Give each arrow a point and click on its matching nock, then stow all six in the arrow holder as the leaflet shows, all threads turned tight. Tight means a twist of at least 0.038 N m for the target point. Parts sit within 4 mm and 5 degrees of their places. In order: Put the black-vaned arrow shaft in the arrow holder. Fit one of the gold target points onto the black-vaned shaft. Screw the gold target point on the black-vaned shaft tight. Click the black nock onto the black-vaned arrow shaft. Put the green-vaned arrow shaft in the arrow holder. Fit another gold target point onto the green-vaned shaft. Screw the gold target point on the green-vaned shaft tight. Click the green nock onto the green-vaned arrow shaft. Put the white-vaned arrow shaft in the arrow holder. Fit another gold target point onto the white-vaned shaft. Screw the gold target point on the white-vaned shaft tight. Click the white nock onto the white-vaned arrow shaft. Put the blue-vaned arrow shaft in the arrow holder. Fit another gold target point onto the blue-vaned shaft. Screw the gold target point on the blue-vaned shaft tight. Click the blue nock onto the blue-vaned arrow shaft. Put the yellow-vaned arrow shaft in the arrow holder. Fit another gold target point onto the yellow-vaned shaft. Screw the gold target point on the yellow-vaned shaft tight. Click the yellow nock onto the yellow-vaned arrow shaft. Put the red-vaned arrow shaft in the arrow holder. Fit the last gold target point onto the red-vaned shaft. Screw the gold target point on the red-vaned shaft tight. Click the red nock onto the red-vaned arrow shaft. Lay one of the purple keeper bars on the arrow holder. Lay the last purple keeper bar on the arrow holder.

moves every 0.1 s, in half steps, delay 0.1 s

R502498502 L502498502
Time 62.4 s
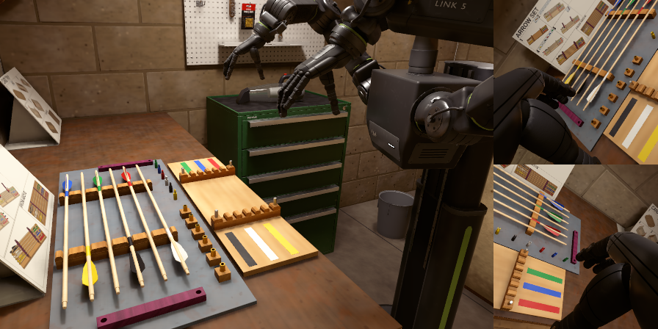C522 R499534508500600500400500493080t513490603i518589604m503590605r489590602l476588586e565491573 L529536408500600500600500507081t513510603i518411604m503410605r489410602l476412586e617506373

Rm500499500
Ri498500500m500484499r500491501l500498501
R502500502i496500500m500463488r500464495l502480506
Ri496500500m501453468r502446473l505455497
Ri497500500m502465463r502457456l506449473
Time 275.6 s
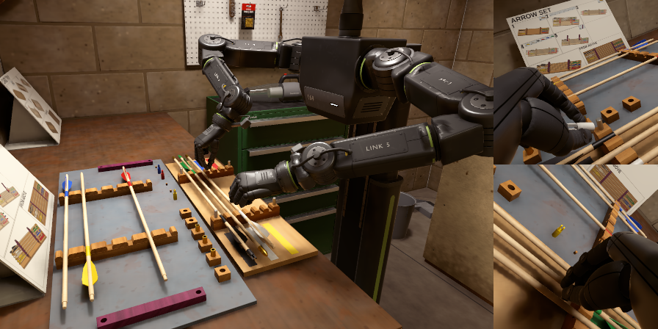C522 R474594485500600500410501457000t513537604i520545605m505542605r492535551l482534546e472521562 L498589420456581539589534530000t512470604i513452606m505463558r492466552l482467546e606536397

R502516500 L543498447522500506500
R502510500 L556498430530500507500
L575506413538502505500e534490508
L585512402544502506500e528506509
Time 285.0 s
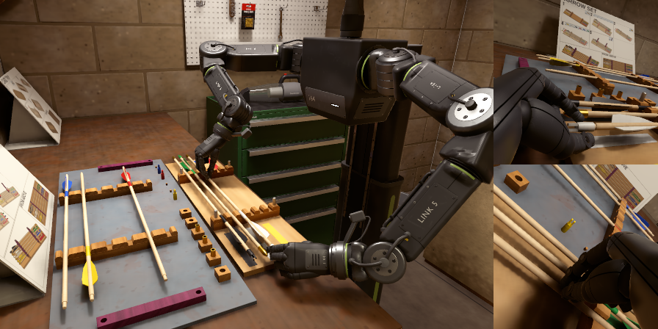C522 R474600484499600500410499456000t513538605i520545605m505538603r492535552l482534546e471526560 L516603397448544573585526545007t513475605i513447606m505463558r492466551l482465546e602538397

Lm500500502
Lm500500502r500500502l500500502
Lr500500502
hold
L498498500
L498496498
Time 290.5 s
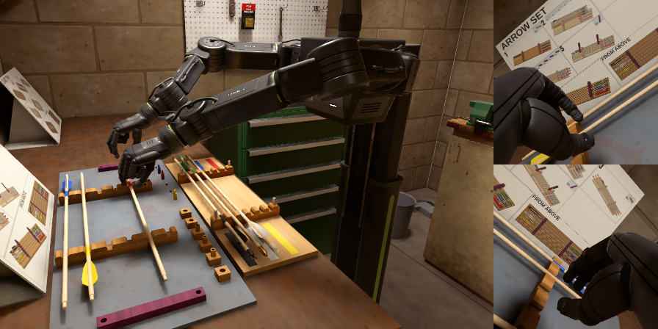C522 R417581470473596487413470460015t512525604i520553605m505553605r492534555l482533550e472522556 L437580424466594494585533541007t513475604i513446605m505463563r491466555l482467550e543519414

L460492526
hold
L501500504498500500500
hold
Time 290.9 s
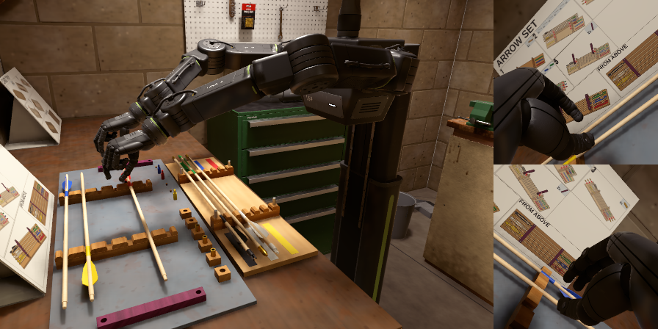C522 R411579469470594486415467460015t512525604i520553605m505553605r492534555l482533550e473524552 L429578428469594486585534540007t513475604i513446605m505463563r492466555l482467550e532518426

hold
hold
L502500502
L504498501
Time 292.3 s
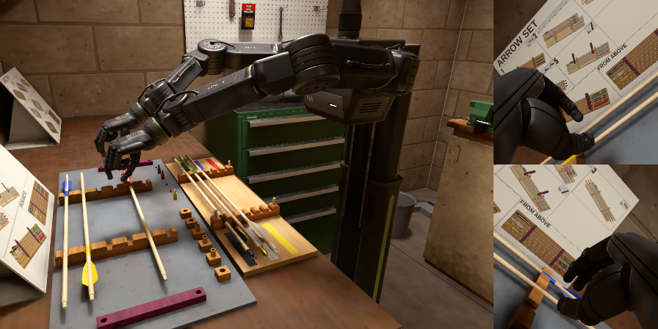C522 R411580469470594486415467460015t512525604i520553605m505553605r492534555l482533550e473524552 L430579428469594485585534540007t513475604i513446605m505463563r491466555l482467550e533518425

B526517503
B534522504
B537524504
B534522504
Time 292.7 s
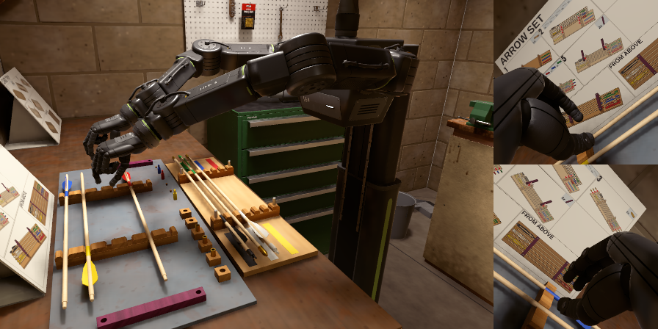C522 R406579459470594486415467459015t512525604i520553605m505553605r492534555l482533550e467524541 L425578418470594485585534541007t513475604i513446605m505463563r491466555l482467550e527518416

B525516503
B512508501
hold
hold
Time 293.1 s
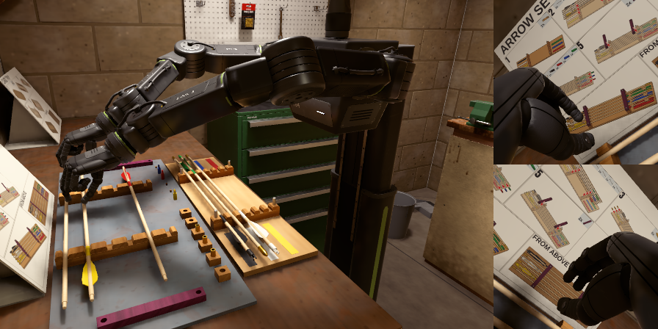C522 R399580444470594486415467458015t512525604i520553605m505553605r492534555l482533550e460524530 L419580404470594485585534542007t513475604i513446605m505463563r491466555l482467550e522517404

hold
hold
hold
hold
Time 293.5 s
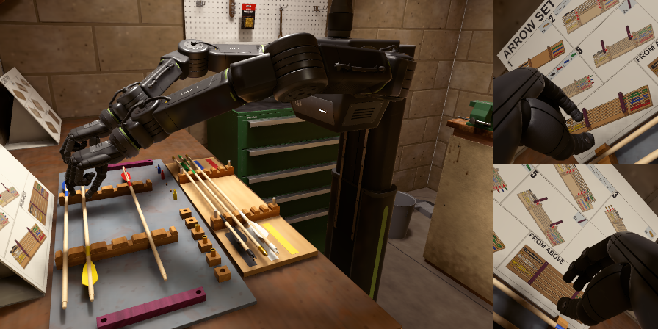C522 R400579446470594485415467459015t512525604i520553605m505553605r492534555l482533550e460524530 L420578406470594485584534541007t513475604i513446605m505463563r492466555l482467550e522518404

hold
hold
hold
hold
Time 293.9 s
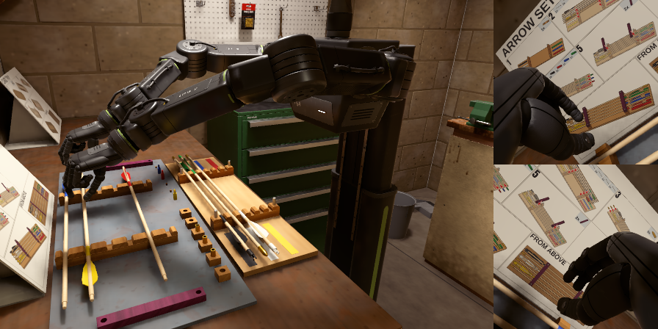C522 R399580446470594486415467459015t512525604i520553605m505553605r492534555l482533550e460524530 L419579405470594485585534541007t513475604i513446605m505463563r491466555l482467550e522518404

hold
R502502502 L502502500
R502512502e501518496 L504512501e496518503
R503530504e501534496 L505530503e496536503
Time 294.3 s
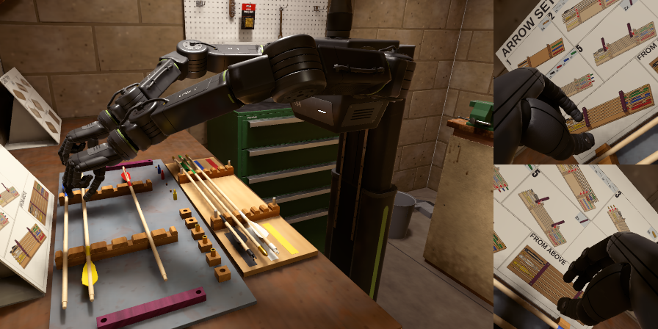C522 R399580446470594486415467459015t512525604i520553605m505553605r492534555l482533550e460524530 L419579405470594485585534541007t513475604i513446605m505463563r491466555l482467550e522518404

R502548502e501552494 L502548502e497552505
R502558502e501560494 L502558502e495562505
R502558500e501562494 L502558500e497562505
R502548502e501556496 L502548502e498556502
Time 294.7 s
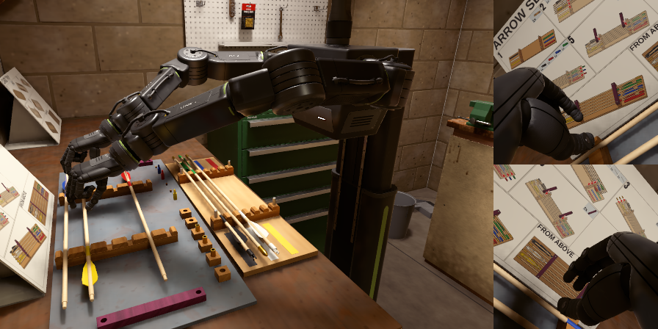C522 R399585446470594486415467459015t512525604i520553605m505553605r492534555l482533550e460531530 L420584405470594485585534541007t513475604i513446605m505463563r492466555l482467550e522525404

R504528501 L502528502
hold
hold
L504500501
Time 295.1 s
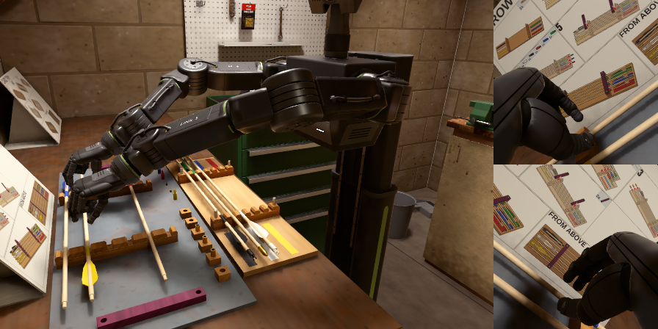C522 R399593446470594486415467459015t512525604i520553605m505553605r492534555l482533550e460537530 L419592405470594485584534541007t513475604i513446605m505463563r491466555l482467550e522531404

hold
hold
R498496513 L496500509500502500500
R498492521498502502500 L491500518
R498490521
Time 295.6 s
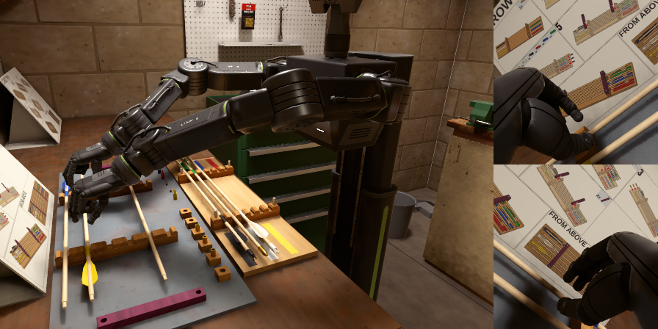C522 R400593446470594486415467459015t512525604i520553605m505553605r492534555l482533550e460537530 L419592405470594485585534541007t513475604i513446605m505463563r491466555l482467550e522531404

L496498513500502502500
hold
hold
hold
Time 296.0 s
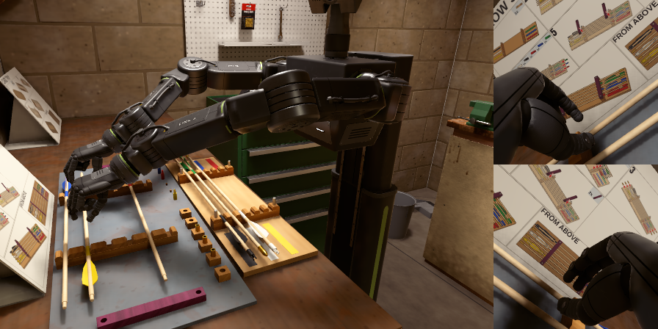C522 R399592449469594485415466460015t512525604i520553605m505553605r492534555l482533550e459537532 L418592408469594485585534540007t513475604i513446605m505463563r492466555l482467550e521532405

hold
R480516492 L480516492
R458532483500502500500 L460532483
R449544479e510534453 L451544479e463570550
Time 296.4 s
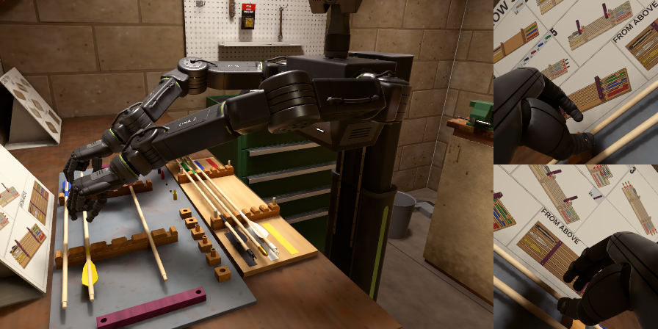C522 R399592448469594485415466460015t512525604i520553605m505553605r492534555l482533550e460537532 L418592408469594486585534540007t513475604i513446605m505463563r491466555l482467550e520533406

R454544480e521548437 L456546480500500500500e467570553
R473542487e519542452 L473544489e475560541
R490538492 L487538498
R500526498 L498526500
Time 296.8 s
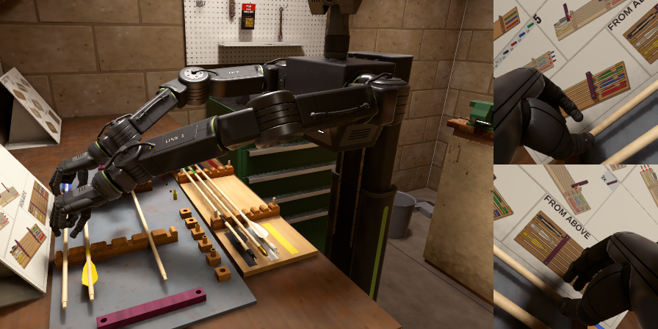C522 R390600445470594486415466460015t512525604i520553605m505553605r492534555l482533550e462544523 L409601404470594486585533540007t513475604i513446605m505463563r491466555l482467550e515543413

R502514502 L502512502498500500500
L504504501
hold
hold
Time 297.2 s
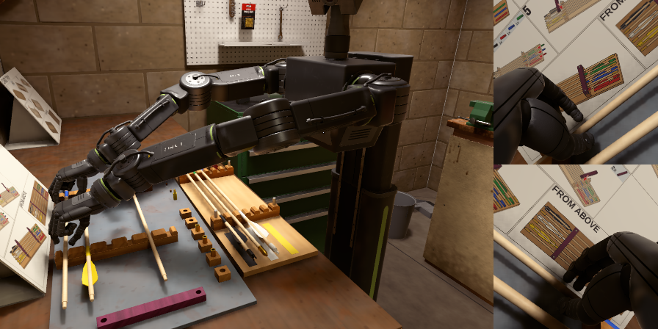C522 R390604444469594486415466460015t512525604i520553605m505553605r492534555l482533550e463547521 L409604404469594486585534540007t513475604i513446605m505463563r492466555l482467550e514546415

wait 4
R505496503
hold
hold
hold
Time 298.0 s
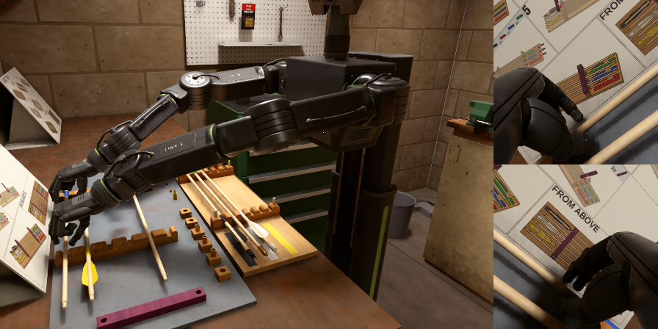C522 R390604445469594486415466460015t512525604i520553605m505553605r492534555l482533550e463547521 L409604404469594485585534540007t513475604i513446605m505463563r491466555l482467550e514546415

L507496503
R504500501
hold
hold
hold
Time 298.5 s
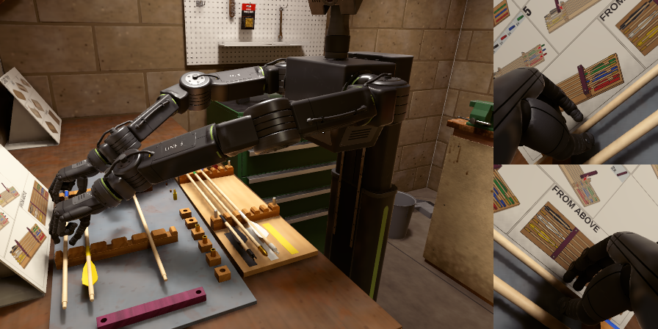C522 R390604444469594486415466460015t512525604i520553605m505553605r492534555l482533550e463547521 L409604404469594485585534540007t513475604i513446605m505463563r492466555l482467550e514545415

Rt500504500i500495500m501495500 Lt500495500i500503501
hold
Rt500504500i500494500m500495500 Lt500495500i500504500
Rt500504500i500494500m500495500 Lt500495500i501507500
Rt500504500i500494500m500495500 Lt500501500i501506500
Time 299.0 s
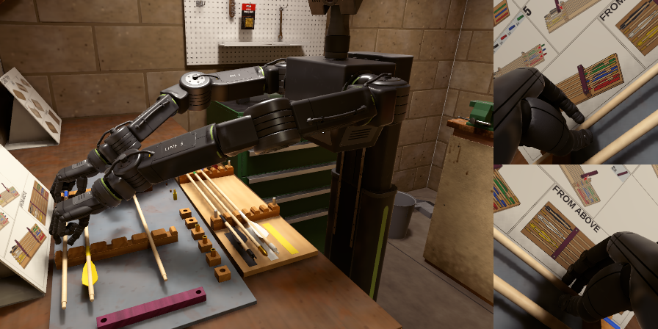C522 R390604444469594486415466460008t513528604i520549606m506549605r492534555l482533550e463547521 L409604404469594485585534540003t513471605i513449606m505464563r491466555l482467550e514545415

Rt500501499i499498499m500499499 Lt500501500i501506500
Rt500503499i499498499m499499499r500500499l500500499 Lt500495498i500505498
Rr500500498l500500498 Lt500493498m500500498r500500498l500500498
R504488501t501505499i500498499m500498499 L504488501t500492498
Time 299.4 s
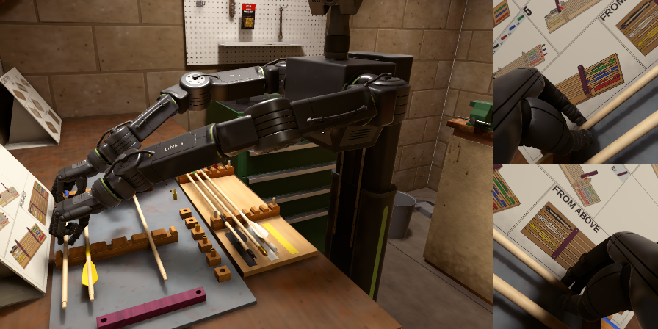C522 R390604444469594486415466460005t512529604i520546606m505547605r492534555l482533550e463547521 L409604404469594485585534540000t513472605i514454606m505464563r491466555l482467550e514545415

R505468503r500500498l500500498 L504470501t501494499i501504499m500500497r500500497l500500498
R509450504 L511450502
R518438507500500498500 L521438504l500500499
R538438509501500496500 L540436509502500498500
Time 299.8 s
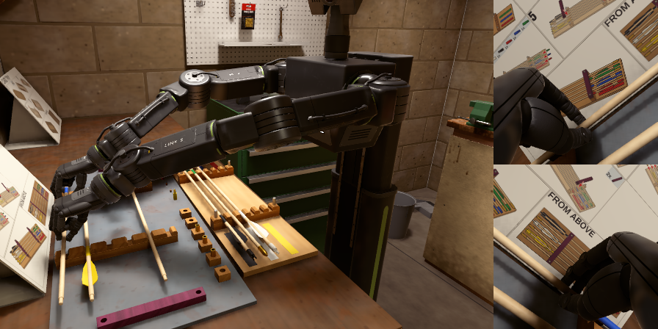C522 R390601444469594485415466460004t512529604i520547606m505547605r492534553l482533548e462545522 L409601404470594485585534540000t512469605i513452606m505463560r492466553l482467548e515543414

R561440513503500495500 L563440512503500495500
R587456516505500493500e489450547 L587454518505500493500e555438437
R604476521504498491500e492456546 L606474521504500491500e557444436
R614492523506498489500 L614492523506500489500
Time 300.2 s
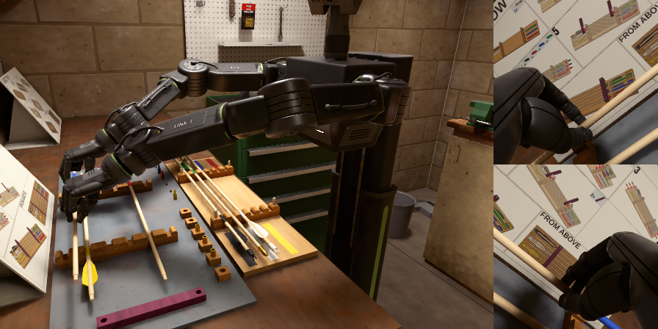C522 R398591446471595486414468460004t513530604i520547606m506547605r492534552l482533547e460537529 L417591406471595486586532540000t513469605i514453606m505463559r492466552l482467547e521533404

R616502523506498487500 L618504522506500487500
R614506523506500487500 L616508523506500487500
R614508523506500487500e498484523 L614508523506500487500e559482456
R614508523506500487500e501484516 L614508523506498487500e558482461
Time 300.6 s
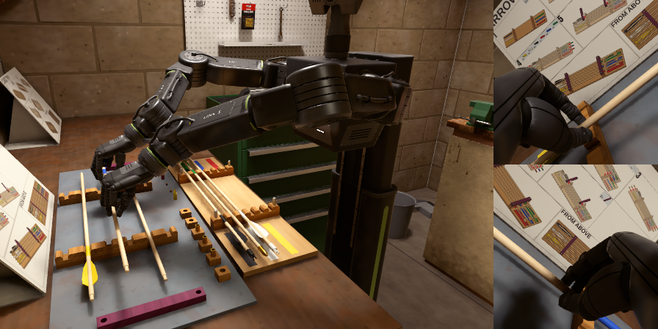C522 R417590450477597489413474459004t513530604i520546606m506547605r492534552l482533547e459532537 L436590409476596489587526541000t513469605i514453606m505463559r492466552l482467547e533527394

R614508523506500487500e500486512 L616508523506498487500e558484465
R595508521506500489500e501492506 L597508520506500489500e546490473
R559504513 L561506513504500491500e528494485
L528504507
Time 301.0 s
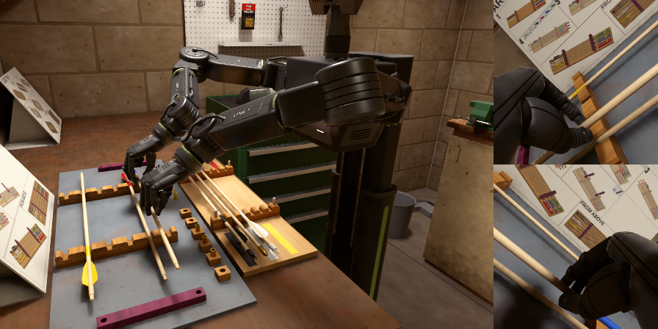C522 R435591453483598491411481458004t513530604i520546606m506547605r492534552l482533547e459529540 L455591413482598491588520542000t513469605i514453606m505463559r492466552l482467547e543525388

hold
hold
hold
hold
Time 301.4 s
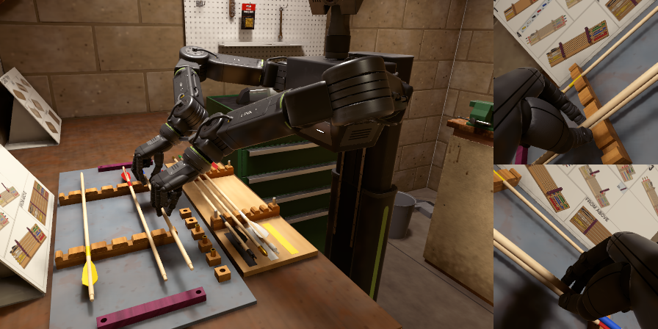C522 R438592454484598493411483458004t513530604i520546606m506547605r492534552l482533547e459529540 L458592414484599493589517543000t513469605i514453606m505463559r492466552l482467547e544524387

hold
L500498502
hold
hold
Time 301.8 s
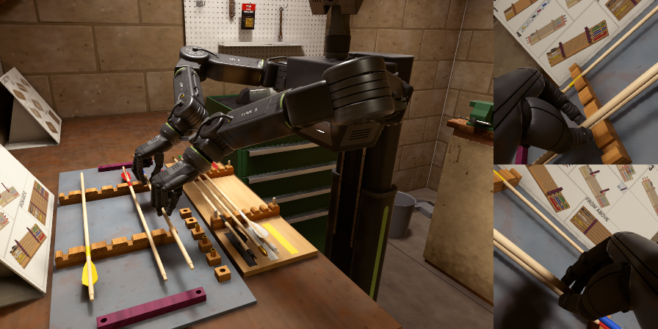C522 R438592454484599493411483458004t513530604i520546606m506547605r492534552l482533547e459529540 L458592414485599493589517543000t513469605i514453606m505463559r492466552l482467547e544524387

hold
hold
R502488502e500490498 L502488502e498492500
R502472502e500474498 L502472502e498476500
R502454502e500456498 L502454502e498458500
